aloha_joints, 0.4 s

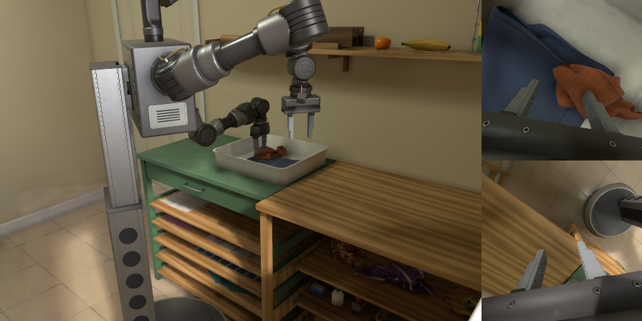R joints 121 43 -117 127 -73 15 93, 432 -290 332, 0 0 -100, -98 22 0, 48. L joints 25 4 12 85 -4 -111 -58, 553 358 77, 0 1 -100, 76 65 0, 70. Torso joints 848. Base. Camera -150 -1420 704, 30 89 -34, 94 -33 -4
[0.442, 0.077, 0.205, 1.483, -0.071, -1.932, -1.015, 0.63, 2.112, 0.751, -2.038, 2.218, -1.272, 0.257, 1.631, 0.44, 0.848, 0.000, 0.000, 0.000]

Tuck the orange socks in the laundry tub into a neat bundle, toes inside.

[0.434, 0.077, 0.204, 1.458, -0.071, -1.899, -1.013, 0.63, 2.112, 0.751, -2.038, 2.218, -1.272, 0.257, 1.631, 0.44, 0.848, 0.000, 0.000, 0.000]
